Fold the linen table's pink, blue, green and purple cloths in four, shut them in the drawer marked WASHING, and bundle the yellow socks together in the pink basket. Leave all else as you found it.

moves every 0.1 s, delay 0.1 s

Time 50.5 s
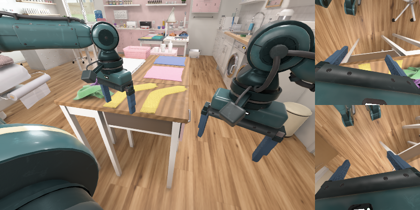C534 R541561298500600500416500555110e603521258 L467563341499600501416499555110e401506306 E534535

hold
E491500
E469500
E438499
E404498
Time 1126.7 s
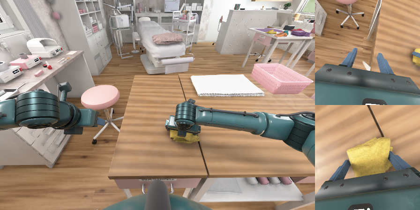C539 R527615343509590542598500478110e595561300 L441586329500582557600500501060e373537266 E500540

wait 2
R500501501
hold
R500502501
R500502501
R500502501
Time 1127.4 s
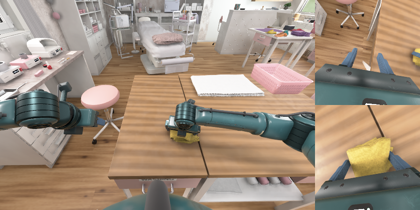C539 R527615344510590542598500478110e594562301 L442586329500582557600500501060e373537266 E500540

R500502501
hold
R500502500
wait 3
R500502500500500501460
R500502500500500501460
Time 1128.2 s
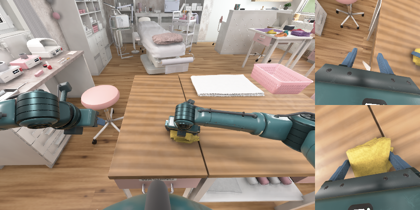C539 R527615344510590542598499478110e594562301 L442586329500582557600500501060e373537266 E500540

R500502500500500501460
R500502500500499501490
R500501500500499501490
R500502500500500500490
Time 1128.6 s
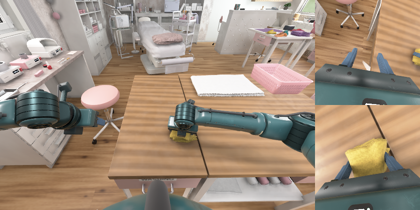C539 R527615344510590543598500479089e595562301 L442586329500582557600500501060e373537266 E500540

R500502500500500500490
R499502500500500501490
R499502500500500501490
R500502500500500501490
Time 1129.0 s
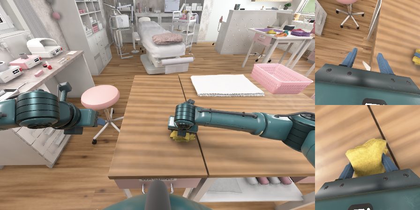C539 R527615344510590543598500478067e594562301 L442586329500582557600500501060e373537266 E500540

R500502500500500501490
R500502499500500501490
R499502499500500501490
R499502500500500500490
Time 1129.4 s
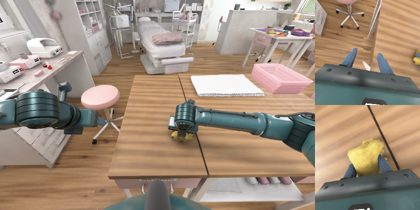C539 R527615344510590543598500478048e595562300 L442586329500582557600500501060e373537266 E500540

R500502500499500500490
R500502500499500501490
R500502500500500501490
R500503500500500500490
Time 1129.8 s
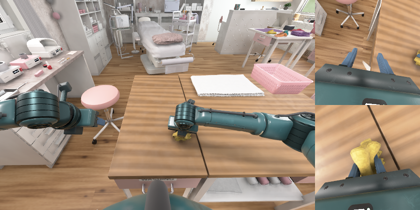C539 R527615344509590543598500478030e595562300 L442586329500582557600500501060e373537266 E500540

R500503500500500500490
R500502499500500500490
R500502499499500500490
R500503500499500500490
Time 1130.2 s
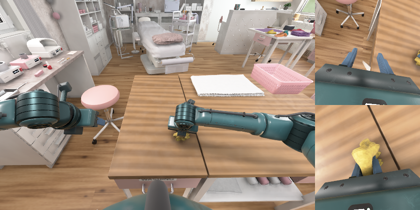C539 R527615344510590543598500478023e594562301 L442586329500582557600500501060e373537266 E500540

R500502500500500500490
R500502500500500500490
hold
hold
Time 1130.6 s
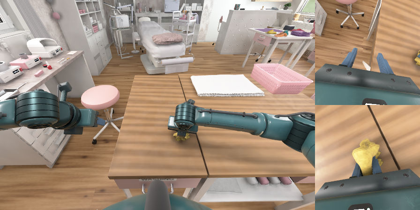C539 R527615344510590543598500478022e594562301 L442586329500582557600500501060e373537266 E500540

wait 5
R500502499
hold
hold
hold
R500502500
hold
hold
R500497499
R501490499
R502481499
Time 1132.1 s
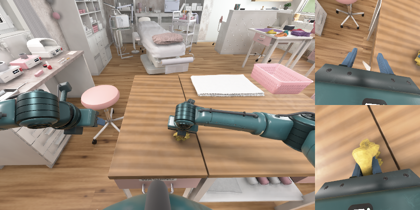C539 R527613343510590543598500478021e595561301 L442586329500582557600500501060e373537266 E500540

R502475499499500501500
R501474498
R503474497500501500500
R505474497501502499500
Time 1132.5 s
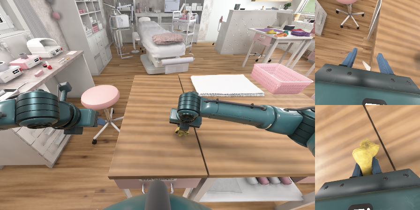C539 R528602343509590542598501478021e596556301 L441586329500582557600500501060e373537266 E500540

R508475496501503499500
R511476496501504499500
R512477496501504500500
R513478496501503500500
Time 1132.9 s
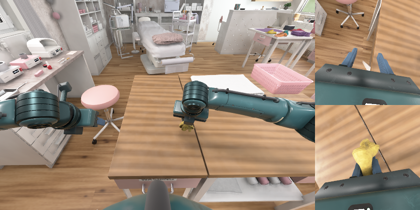C539 R532592341511589544596501473021e599552301 L442586329500582557600500501060e373537266 E500540

R515479496501504499500
R516480495501504499500
R518481496502505499500
R519482496501505499500e513483493
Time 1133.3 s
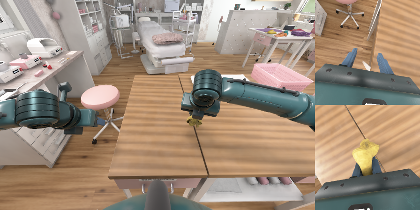C539 R539583339515588545595501468021e604548298 L442586329500582557600500501060e373537266 E500540

R520483497501505499500e513479492
R522484497501506499500e514484490
R522486497501506500500e513489489
R518490497501504500500e511494490
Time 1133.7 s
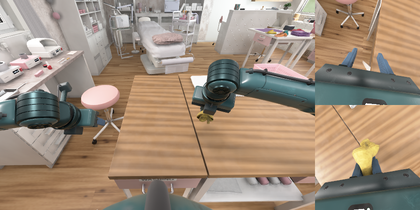C539 R548577338519587545592500461021e610541294 L441586329500582557600500501060e373537266 E500540

R513493498501503499500
R507497499
hold
hold
